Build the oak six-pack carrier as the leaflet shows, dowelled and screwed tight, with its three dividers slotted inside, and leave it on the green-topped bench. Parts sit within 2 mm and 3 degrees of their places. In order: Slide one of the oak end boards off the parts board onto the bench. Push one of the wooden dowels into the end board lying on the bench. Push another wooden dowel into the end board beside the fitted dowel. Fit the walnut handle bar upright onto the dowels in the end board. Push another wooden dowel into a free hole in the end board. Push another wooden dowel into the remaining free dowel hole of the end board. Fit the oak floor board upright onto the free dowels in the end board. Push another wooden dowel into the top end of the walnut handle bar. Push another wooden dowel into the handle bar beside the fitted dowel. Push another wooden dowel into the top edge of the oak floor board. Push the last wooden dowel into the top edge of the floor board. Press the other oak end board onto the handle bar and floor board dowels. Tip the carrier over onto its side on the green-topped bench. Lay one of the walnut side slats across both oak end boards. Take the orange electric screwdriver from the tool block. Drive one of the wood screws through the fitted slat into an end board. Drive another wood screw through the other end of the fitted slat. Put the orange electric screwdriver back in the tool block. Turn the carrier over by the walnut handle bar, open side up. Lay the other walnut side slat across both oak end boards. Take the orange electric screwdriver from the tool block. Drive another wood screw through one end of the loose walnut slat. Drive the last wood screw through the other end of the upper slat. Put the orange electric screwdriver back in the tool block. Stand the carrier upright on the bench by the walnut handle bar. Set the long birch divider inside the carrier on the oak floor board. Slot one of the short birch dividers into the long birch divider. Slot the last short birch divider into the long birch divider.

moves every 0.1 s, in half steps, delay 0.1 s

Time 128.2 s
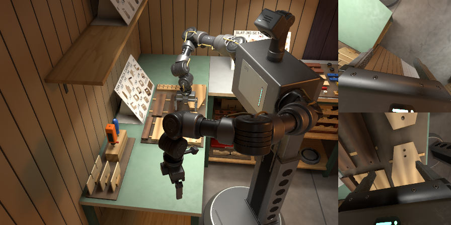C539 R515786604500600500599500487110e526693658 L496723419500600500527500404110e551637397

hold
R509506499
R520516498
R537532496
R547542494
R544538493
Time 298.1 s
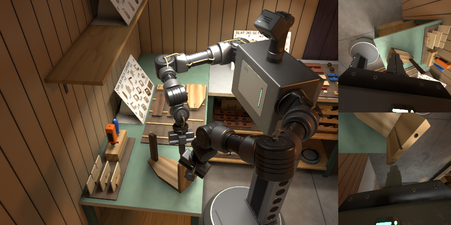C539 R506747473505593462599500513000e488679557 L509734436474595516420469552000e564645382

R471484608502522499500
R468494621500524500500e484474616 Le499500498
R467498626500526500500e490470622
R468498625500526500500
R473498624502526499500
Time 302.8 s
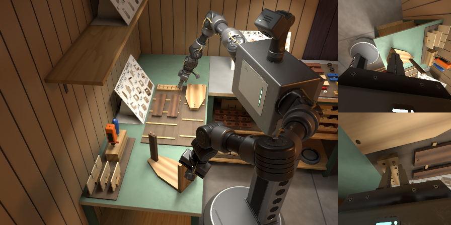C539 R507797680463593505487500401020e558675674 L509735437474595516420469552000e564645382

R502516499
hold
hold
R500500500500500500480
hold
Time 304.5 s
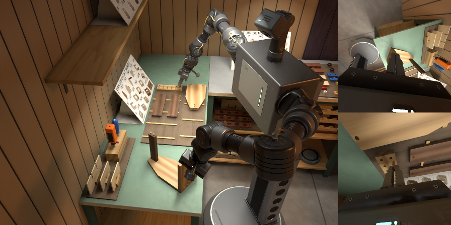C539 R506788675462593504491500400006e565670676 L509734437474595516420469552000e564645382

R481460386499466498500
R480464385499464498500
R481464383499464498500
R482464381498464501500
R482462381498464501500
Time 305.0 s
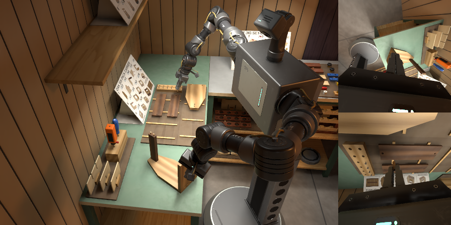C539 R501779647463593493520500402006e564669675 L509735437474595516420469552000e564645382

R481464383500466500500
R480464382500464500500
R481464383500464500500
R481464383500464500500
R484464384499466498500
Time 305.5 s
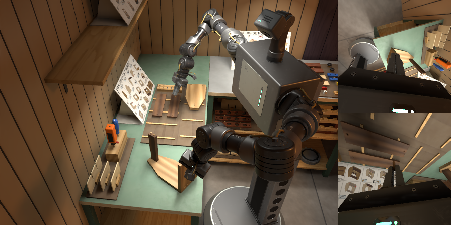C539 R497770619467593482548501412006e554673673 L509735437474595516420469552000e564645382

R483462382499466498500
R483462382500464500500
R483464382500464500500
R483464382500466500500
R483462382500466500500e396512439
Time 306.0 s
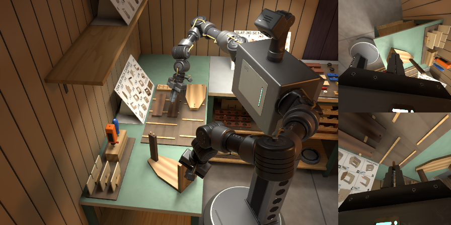C539 R493762594473593474569500428006e539679667 L509735437474595516420469552000e564645382

R483462382500464500500e396506432
R485464386500464500500
R491466384502464499500
R497466382500466500500
R504468380500466500500
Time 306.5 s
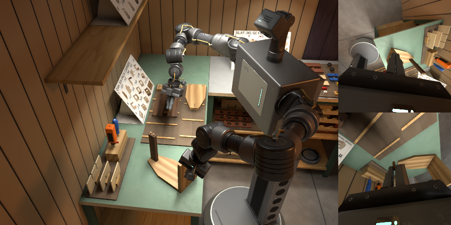C539 R490754566481593467587500451006e514682650 L509735437474595516420469552000e564645382

R515472382500466500500
R522476382500466500500e427488390
R534480385500468500500
R541484385500468500500e442478389
R552488390500470500500e450474384
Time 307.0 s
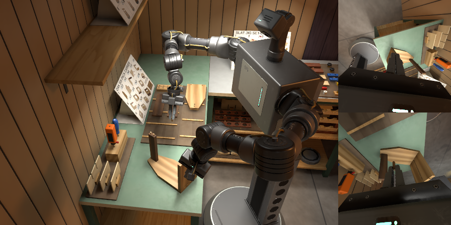C539 R496747535492593463598500479006e493679620 L509735437474595516420469552000e564644382

R557490394500472500500e457474381
R563492395500472500500
R564492396499472498500
R566494395499472498500
R563496399500474500500
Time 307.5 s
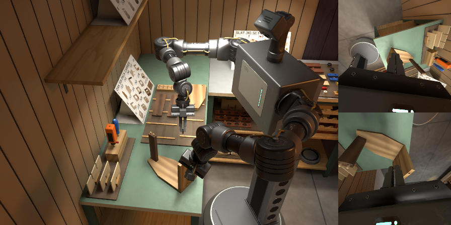C539 R511745509501593463600500503006e485676590 L509735436474595516420469552000e564645382

R551504405498480501500
R539512416498486501500
R522518438
R510518456
R504512478
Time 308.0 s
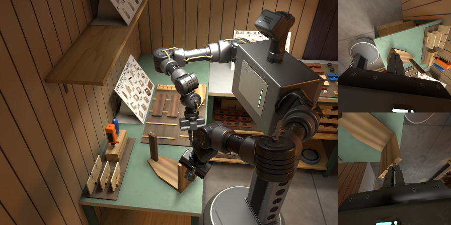C539 R519748492505593463599500513006e485678571 L509735436474595516420469551000e564645382

hold
hold
hold
hold
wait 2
R499500496500498500500
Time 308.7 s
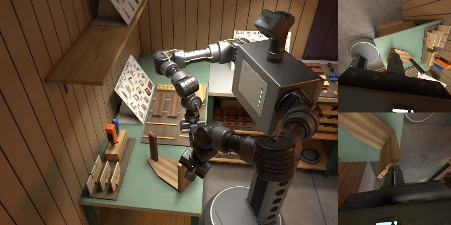C539 R519749490505593462599500513006e486679568 L509735436474595516420469552000e564645382

R499502491502498499500
R501502487
R501504487
hold
R500504497
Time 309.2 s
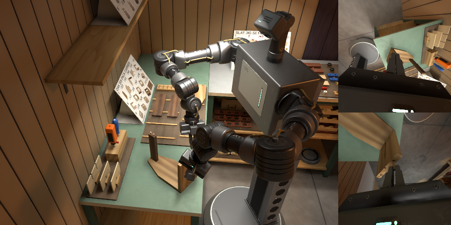C539 R519749488506593463599499514006e486680566 L509735436474595516420469552000e564645382

R500504500
R500506500
R500506500
R500506500
R500506500
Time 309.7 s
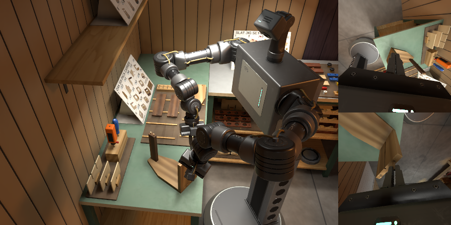C539 R519751487506593463599499514006e486681565 L509735437474595516420469552000e564645382

R500506500
hold
hold
hold
R497506500
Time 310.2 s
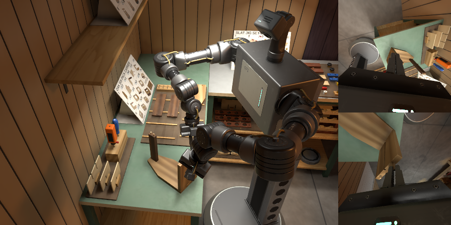C539 R519751488506593463599499514006e486681566 L509735437474595516420469552000e564645382

R498510501
R497514500
R497516500501500502510
R497512500501500502508
R497506500
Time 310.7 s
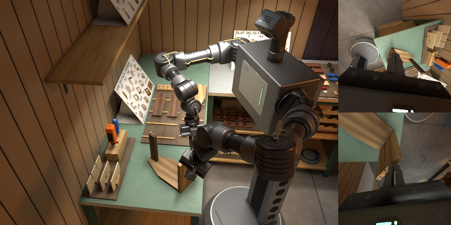C539 R519753488505593463599500514014e487683566 L509734437474595516420469552000e564645382

R500496500
R503494500
R503488500
R503480498
R502474496
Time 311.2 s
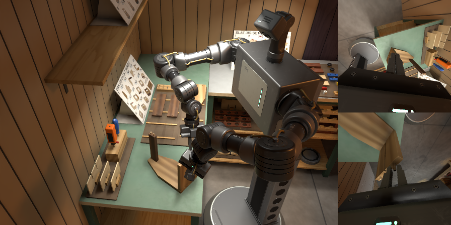C539 R519752487505593463599500514014e487682565 L509735437474595516420469552000e564645382

R501476494
R499482496
hold
hold
R500500503500500500486
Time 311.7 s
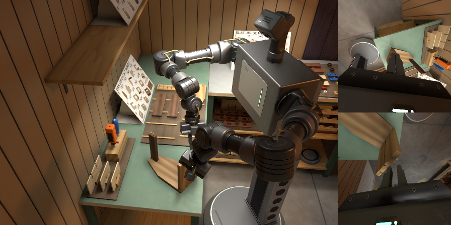C539 R519748486505593463599500514014e486678564 L509735436474595516420469552000e564645382

hold
hold
hold
R500502500
R500510500
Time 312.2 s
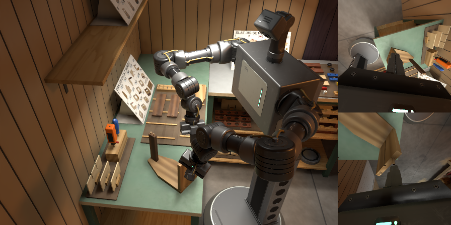C539 R519748487505593463599500514000e486678565 L509735436474595516420469552000e564645382

R500520500e500510503
R500526500
R500528500
R500538500
R500542500
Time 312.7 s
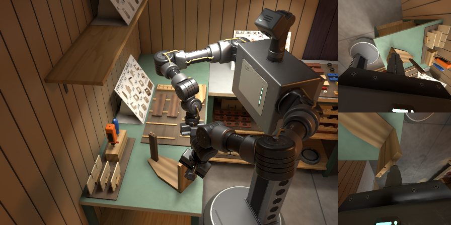C539 R519750487505593462599501514000e487680565 L509734437474595516420469552000e564645382

R500544500
R500546500
R500544500
hold
hold
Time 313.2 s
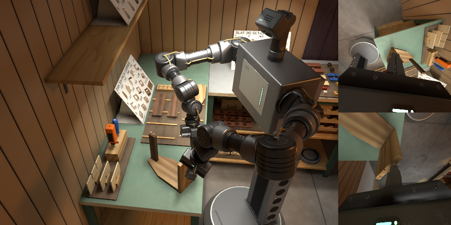C539 R519752487504592461599501514000e487682565 L509734437474595516420469552000e564645382

hold
R500528500
R500516500
R500504500
R501492502
R501476502502500499500
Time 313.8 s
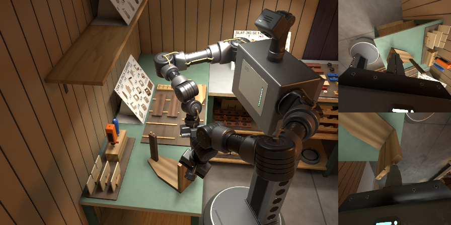C539 R519752487505593463599500514000e487681565 L509735436474595516420469551000e564645382

R497464507
R481466535502504499500
R465478569502510499500
R449494595503514498500
R443506606504516499500
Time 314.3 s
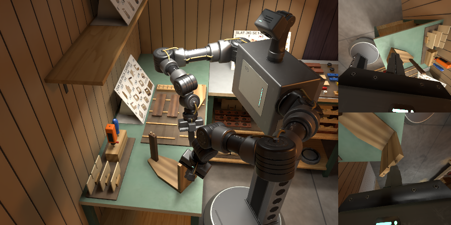C539 R516746492505593464599499511000e485676571 L509734436474595517420469551000e564645382

R439512611504516499500
R444512611504516499500e510500625
R447514608504516499500e517500618
R449516612504518499500e525504619
R455522613504522499500e531508617
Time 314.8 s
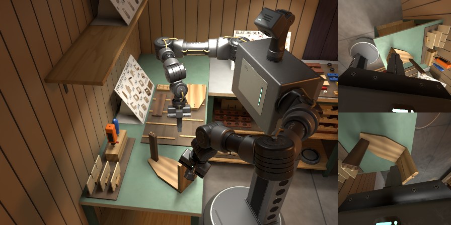C539 R502748518501594466600498498000e487676600 L509734437474595516420469552000e563644382

R460520616502528499500
R471530618503530500500
R478532618503534500500
R487536617503538500500
R495540614503540500500
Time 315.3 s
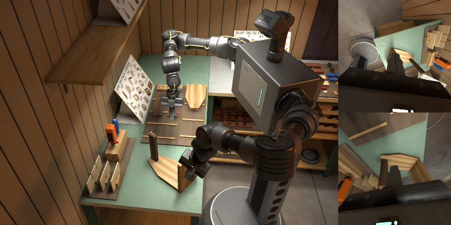C539 R493754546494595469597498476000e497679627 L509734437474595516420469552000e564645382

R501542609502540503500
R507542607502542503500
R511542605501542502500
R512542604501542502500
R512542604501542502500e580498568
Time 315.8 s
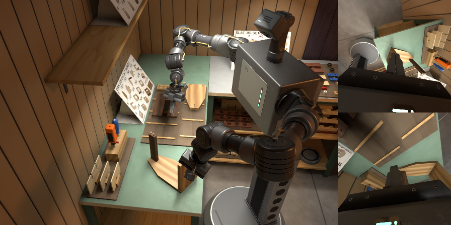C539 R494765575482595475581500442000e518684653 L509735437474595516420469552000e564645382

R512542604502542503500e578492562
R511542602502542503500
R512544604502542503500 L498500501
R513542606500542503500 L493496515500502500500
R516542609500542503500 L487492531501504502500
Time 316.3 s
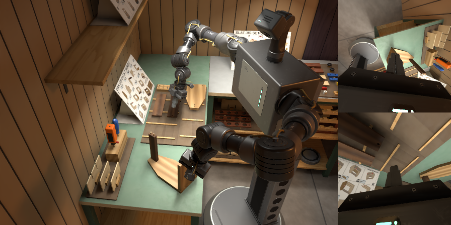C539 R496774598473595484559503419000e532683663 L509735437474595516420469552000e564645382

R517540611500542503500 L479488549501506502500
R521538610501540504500 L474486560501508502500e459484539
R524534608499538506500 L471486567501510502500e455484544
R528532605499536506500 L470484568502510503500e457482547
R528528602497534507500 L470482568502510503500e459488546
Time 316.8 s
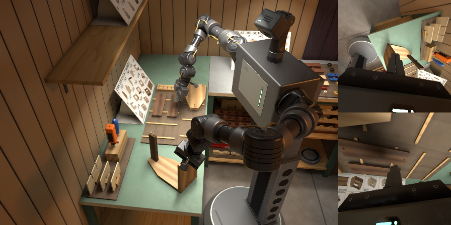C539 R501784624467594494528504404000e549678671 L504732448474595519423468556000e556642389

R531526600497532507500 L470482568502510503500e460488548
R533522599497530507500 L471484567502510503500
R535520595496528505500 L472484568502508503500
R534518593496528508500 L471484567502508503500
R533518589496526508500 L470484568501510502500
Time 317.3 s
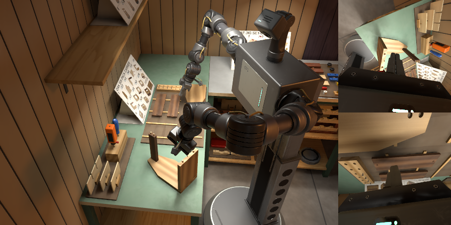C539 R509790650461592502500502400000e560671675 L496727466473594522429465561000e544639403

R529514572497520507500 L470482568501510502500
R521510551500514503500 L471484567504510502500
R511504526 L476486556504508502500e477494543
L481490543501506502500
L490492524
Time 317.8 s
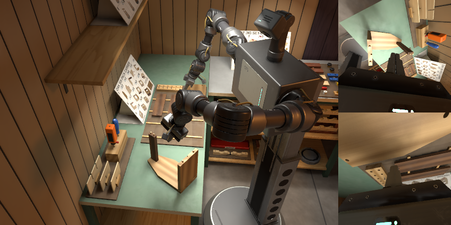C539 R515793664459591505487500401000e561670675 L490724480474593526434463566000e539638413

hold
L500500500
hold
R499500498 L499500498
hold
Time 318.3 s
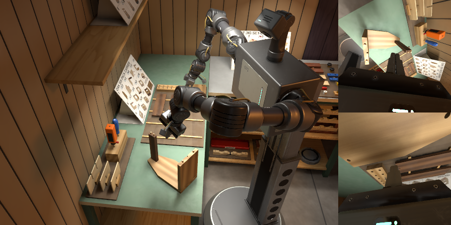C539 R515793664459591506487500401000e561670675 L488723484474593526435463567000e537637416

hold
hold
hold
R500512500
R498526501500502503500
R500538500
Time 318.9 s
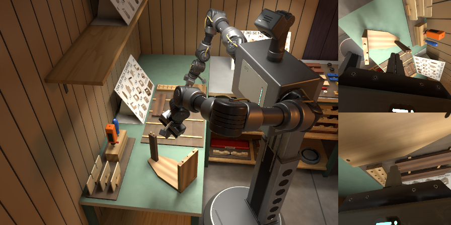C539 R515794664459591505487500401000e560672675 L488723483474593526435463567000e537637416

R506538501
R519526499
R532512497
R543502494
R547502494
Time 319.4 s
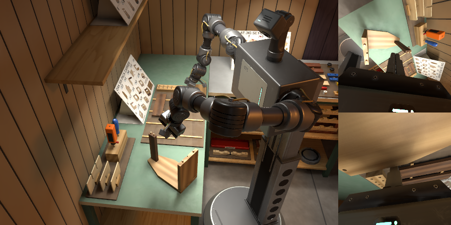C539 R516800664457590506486499401000e556676674 L488723484474593526435463566000e537637416

R547502494
R547502494
R543502494
R537500496499500498538
R524488495497502500500
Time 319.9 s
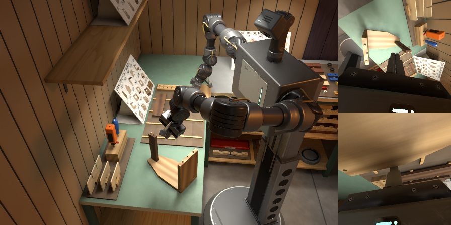C539 R527800662457590506486500401000e557676674 L488723484474593526435463566000e537637416

R512474496495506503500
R510468498490514510500e507482503 Le500500500
R521474495483522517500e493502500
R527480493479526522500e483524497
R529482492477528523500
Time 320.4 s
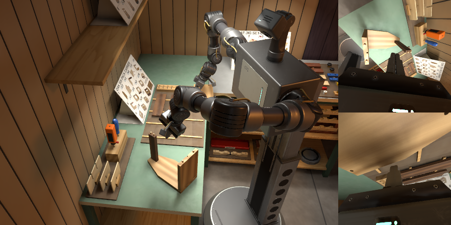C539 R531795662453588504478492403004e558673674 L488723484474593526435463567000e537637416

R529484492477528523500
R529484492478528525500
R530484494480528524500e503566493
R528484495480528524500e511562495
R524488495484524519500e517552496
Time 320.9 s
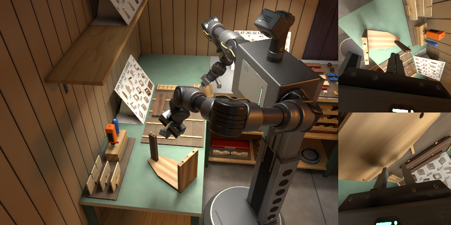C539 R538791660436577501459468415038e557686673 L488723484474593526435463567000e537637416

R517492496488518514500e518538497
R512496496491512511500e526524502
R512496496490510510500e534518503
R512496496491510509500e542512504
R514496495490512510500e551508506
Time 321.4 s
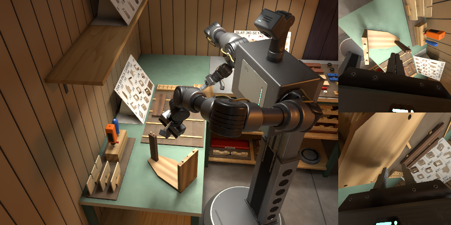C539 R542789659429570503453456424038e562692673 L488723484474593526435463567000e537637416

R517494496491514511500e561508506
R519494496489516512500e565508506
R518492497488518514500e570510502
R524492495483522517500e585514499
R528492495481526521500e600520493
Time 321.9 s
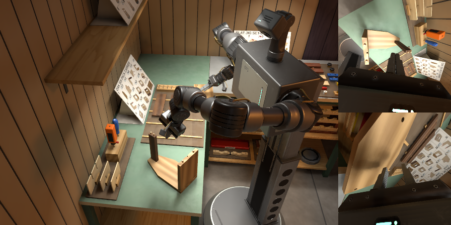C539 R546788658423563506449443436038e579694674 L488723484474593526435463567000e537637416

R534494493478528525500e606528487
R534494493478528525500e603530479
R534498493477528523500e601532473
R534500493479528522500e599532467
R536502492479528522500e596532462
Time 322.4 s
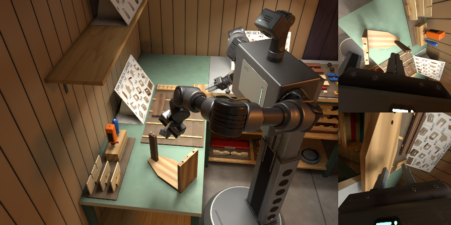C539 R554787656414549515449424460038e604701669 L488723484474593526435463567000e537637416

R536502492477528523500e595532455
R536504492477528523500e594532449
R537504491477528523500e590532444
R537504491479528522500e584534438
R537506491479528522500e580530434
